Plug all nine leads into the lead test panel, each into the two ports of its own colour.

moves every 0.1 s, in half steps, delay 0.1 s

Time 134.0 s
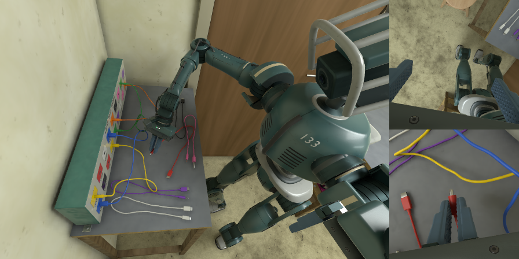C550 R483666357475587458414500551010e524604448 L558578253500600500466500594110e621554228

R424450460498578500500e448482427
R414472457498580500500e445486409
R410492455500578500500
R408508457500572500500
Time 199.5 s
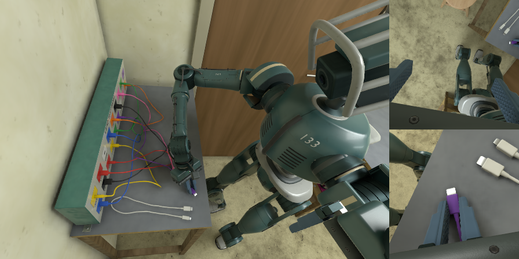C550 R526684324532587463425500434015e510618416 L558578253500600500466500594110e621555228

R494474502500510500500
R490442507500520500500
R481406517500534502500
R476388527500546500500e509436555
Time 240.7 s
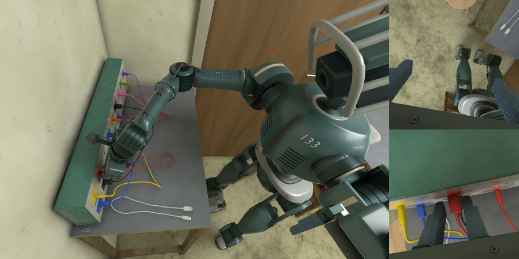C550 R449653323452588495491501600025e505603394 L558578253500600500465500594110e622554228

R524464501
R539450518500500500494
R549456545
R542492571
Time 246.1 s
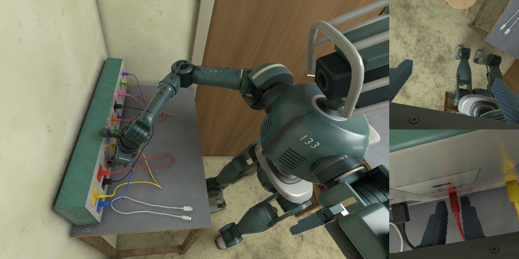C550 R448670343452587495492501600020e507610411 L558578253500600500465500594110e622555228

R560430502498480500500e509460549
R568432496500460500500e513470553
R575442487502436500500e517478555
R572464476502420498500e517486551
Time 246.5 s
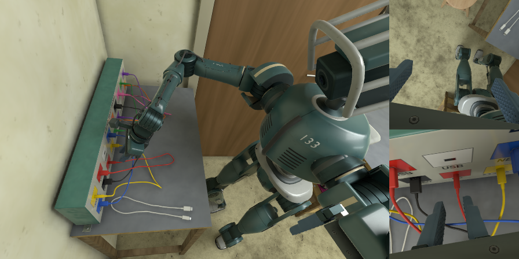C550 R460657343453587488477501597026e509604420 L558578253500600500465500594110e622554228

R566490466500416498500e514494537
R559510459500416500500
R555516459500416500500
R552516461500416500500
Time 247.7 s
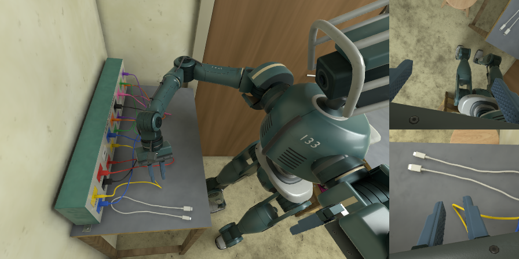C550 R494660322522587456410501457026e508610416 L558578253500600500465500594110e622554228

R554516469500416500500
R558518465500416500500
R562520462500416500500
R567526458500422502500e506506400
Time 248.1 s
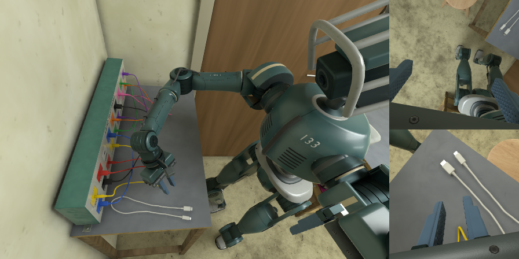C550 R505663315542587476450500413026e506613399 L558578253500600500465500594110e622554228

R567536458500436502500
R552542467500456500500
R529548482500480500500
R508538495
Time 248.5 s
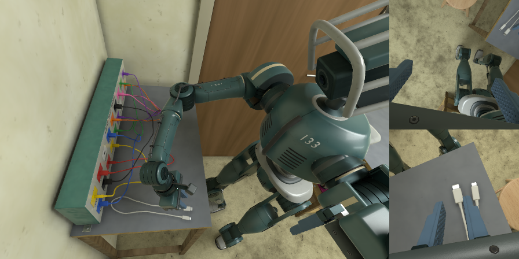C550 R518670307548588497494500400026e508616381 L558578253500600500465500594110e622554228

R500520500
R498506500
R498500500500500500500
hold
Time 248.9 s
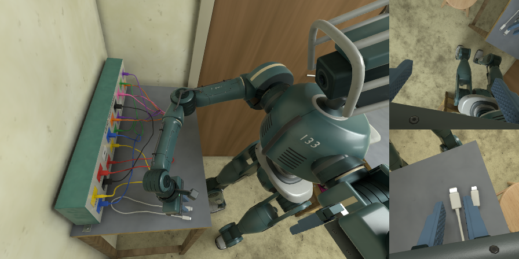C550 R519676306548588498496500400026e509619379 L558578253500600500465500594110e622554228

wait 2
R506512500
R512524501500502500500
R512532501
R506532500
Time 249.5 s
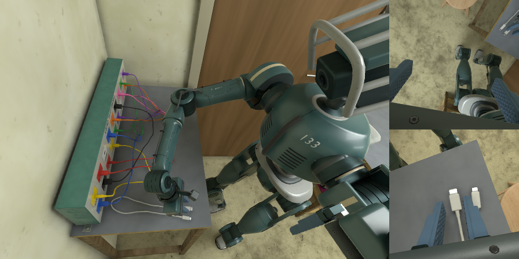C550 R520678306548588498496500400026e510620380 L558578253500600500465500594110e622554228

R502526500
R500518500
R500510500
hold
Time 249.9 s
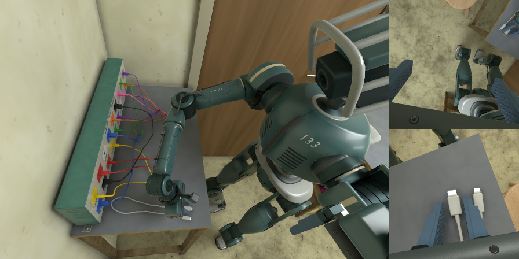C550 R521683306548588498496500400026e511623379 L558578253500600500465500594110e622554228

R500502500498500500474
hold
hold
hold
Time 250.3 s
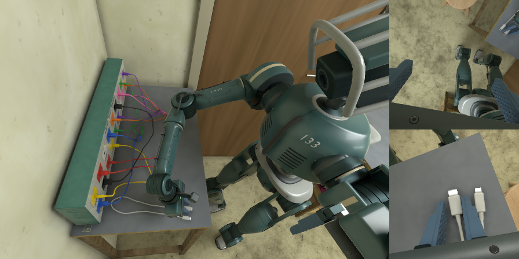C550 R521684307548588497496499400017e511623380 L558578253500600500465500594110e622554228

hold
hold
hold
hold
R498476502500504500500
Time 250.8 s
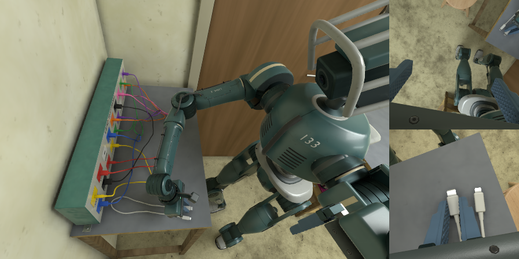C550 R521684307548588497496499400015e511623380 L558578253500600500465500594110e622554228

R491446509500512500500e486470527
R480418527500536502500e476452565
R473408544500560500500
R469414554500576498500
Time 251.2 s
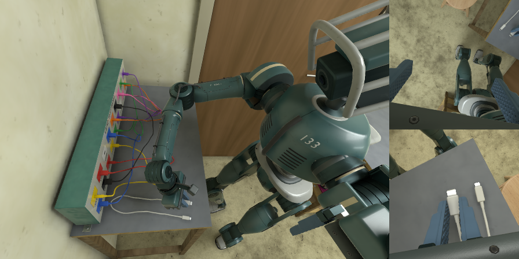C550 R519672310546588489479499402015e508618386 L558578253500600501465500594110e622554228

R469428554500584498500
R467446550500586498500e509466615
R461454546500588500500
R457460545500588500500
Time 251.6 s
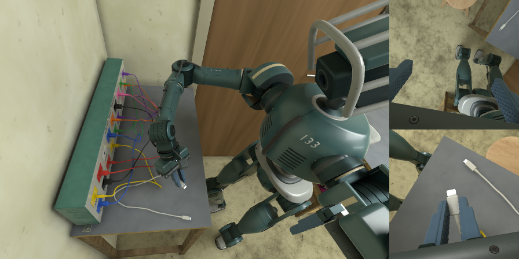C550 R512657321533587464427499431015e507610411 L558578253500600500465500594110e622554228

R455466543500588498500
R451470543500586498500
R447474541500586500500e524474560
R445478541500588500500e521474547
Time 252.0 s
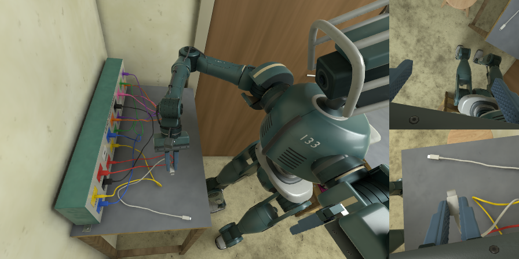C550 R502650330506587452401500487015e512605429 L558578253500600500465500594110e622554228

R444482539498588500500e516478533
R438484538498590500500e509484517
R432486534500588498500e500488502
R426494530500588498500e491490485
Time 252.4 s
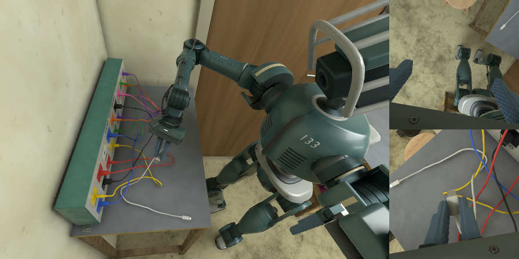C550 R490647338476587456412500548015e516601436 L558578253500600500465500594110e622554228

R420500525500590500500e482492465
R411506517500590500500e475498450
R403514510500586500500e470502432
R398522504500574500500e472504428
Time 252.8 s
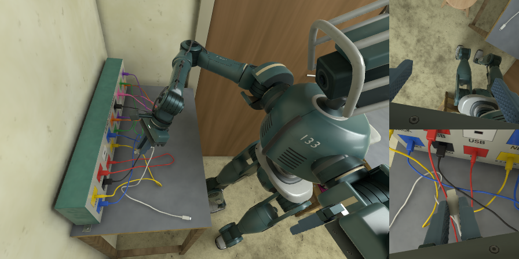C550 R473647343456587479457501590015e512599430 L558578253500600500465500594110e622554228

R400526502500558500500
R416526499500534500500
R438522496
R468514496
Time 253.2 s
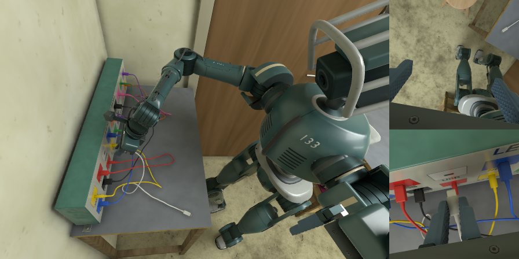C550 R454652343452588496491500600015e508601416 L558578253500600500465500594110e622554228

R488506499
hold
hold
R498500498500500506500
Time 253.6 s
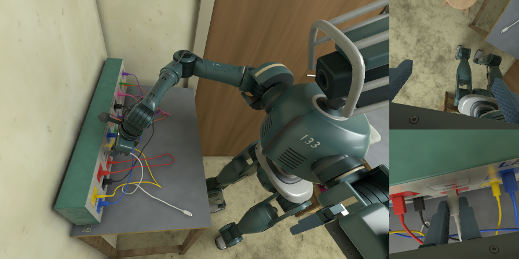C550 R451653343452587495491501600015e507602414 L558578253500600500465500594110e622554228

R494500498499500510500
R490500499
R486500499
R482500499
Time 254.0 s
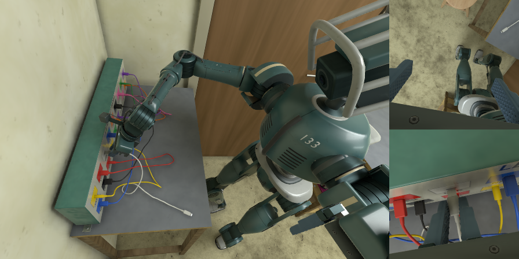C550 R449653343448585495491500600015e507602414 L558578253500600500465500594110e622554228

R478500499
R474500498
R466502496
hold
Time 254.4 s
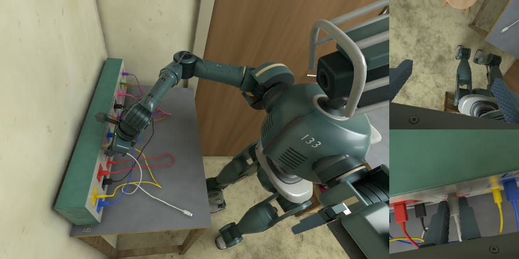C550 R448653343450586495491500600015e507603413 L559578253500600500465500594110e622554228

hold
R486502499
R492502500
R498502500
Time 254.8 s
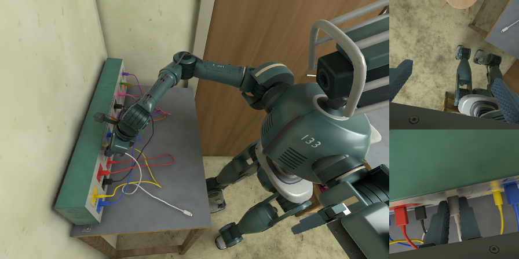C550 R447653343449586496491500600015e507603412 L559578253500600500465500594110e622554228

R500502500
R502500500
hold
hold
hold
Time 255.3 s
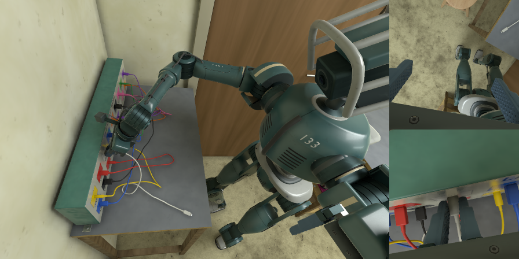C550 R447653343448585495491500600015e507603413 L558578253500600500465500594110e622554228

R502500500500500500510
hold
hold
R500500500
R508488500
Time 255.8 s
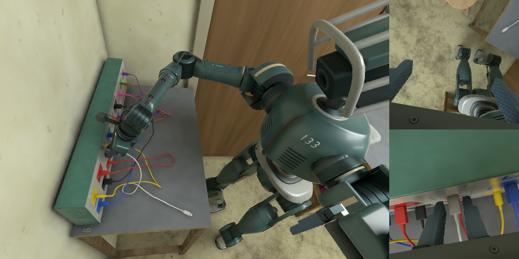C550 R447653343448585495491500600025e507603413 L558578253500600500465500594110e622554228

R526466502498500500500e503478514 Le502500500
R550458495498492502497
R573470482500480502500
R582494465500460502500
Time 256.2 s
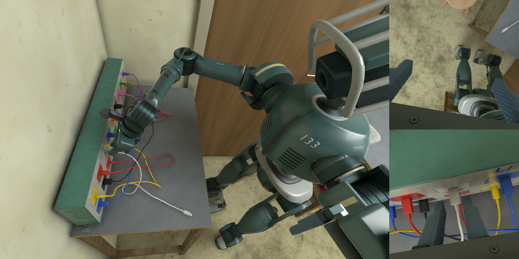C550 R453648342448585493489501599024e508600416 L558578253500600500465500594110e622554228

R581514453500438502500
R575526451500424502500e508512531
R567524454498418502500e510510531
R561524458498418502500e510514529
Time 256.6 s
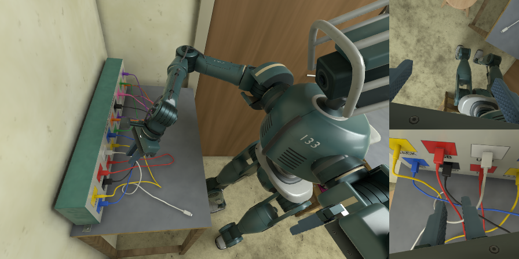C550 R469649334453584473451501587022e509601422 L558578253500600500465500594110e622554228

R556522461498418502500e507516516
R554520463498416502500e504510508
R554520465498416500500e500516498
R552518467498416500500e497524488
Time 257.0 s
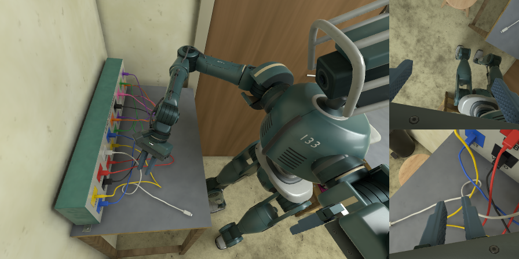C550 R481654325475583450411501546022e511603426 L558578253500600500465500594110e622554228

R552518467498418500500e493526478
R554520469498418502500e490528465
R556520469496416500500e489530455
R556522469496416500500
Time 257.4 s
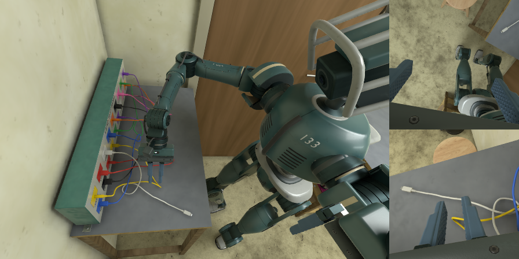C550 R492657319507582443401500489022e510609422 L558578253500600500465500594110e622554228

R558522467496416500500
R562524466498416500500
R566526464498416498500
R568532462498426498500e500522404
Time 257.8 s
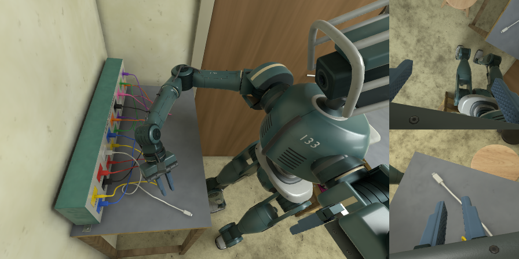C550 R504662312539580455424500434022e507615407 L558578253500600500465500594110e622554228

R569544460498438498500e506520406
R556548467500458500500
R533548482500480500500
R512538493
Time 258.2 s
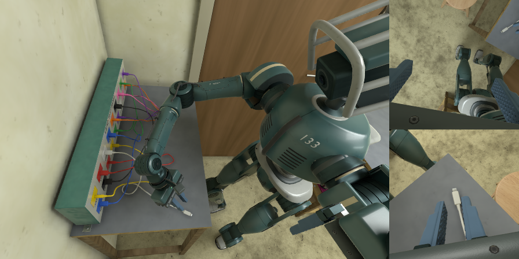C550 R518670304556579476461500408022e508620388 L558578253500600500465500594110e622554228

hold
hold
hold
hold
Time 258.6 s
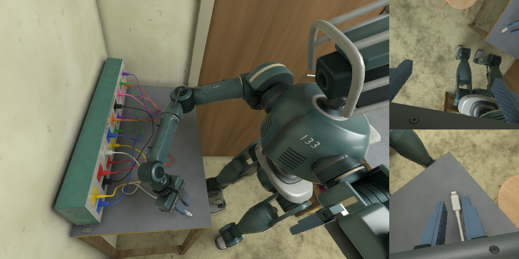C550 R519675303556579477462500407022e509623387 L558578253500600500465500594110e622554228

hold
R504512500
R506524500
R508532500
R504530500
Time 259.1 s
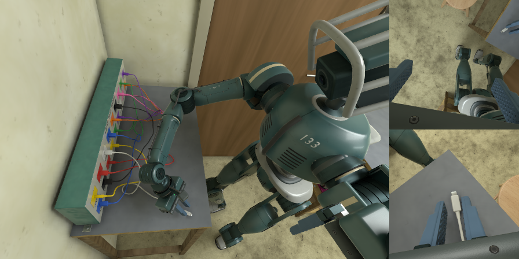C550 R520678303556579477462500407022e509624387 L558578253500600500465500594110e622554228

R502526500
R500518500
hold
hold
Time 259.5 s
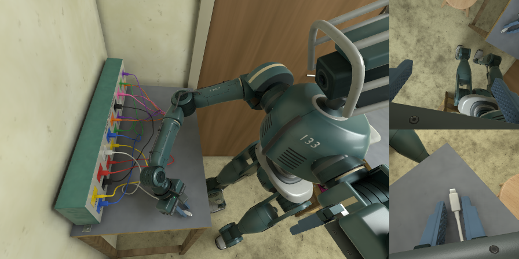C550 R520683303556579477462500407022e510626386 L558578253500600500465500594110e622554228

hold
R500500500500500500478
hold
hold
hold
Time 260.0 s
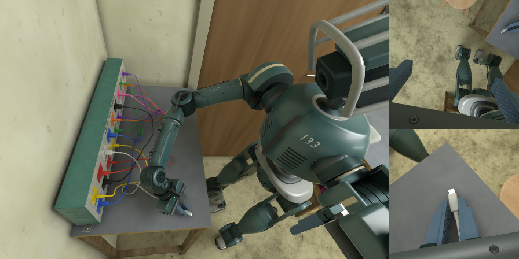C550 R520683303556579477462500407012e510627386 L558578253500600500465500594110e622554228

hold
hold
R496474504498508502500
R489446511498516502500e486470537
R480424527500526500500e484458567
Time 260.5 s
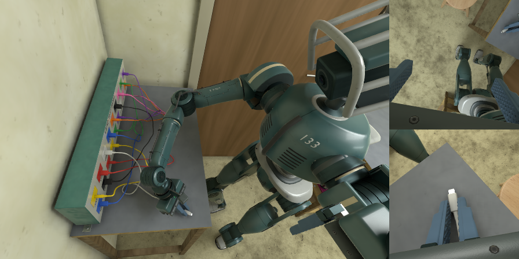C550 R520681303556579476461499408011e510626387 L558578253500600500465500594110e622554228

R477418543500536498500e487458585
R473418554498548498500e495462610
R470424562498558500500e505458619
R468434570500566498500e518462625
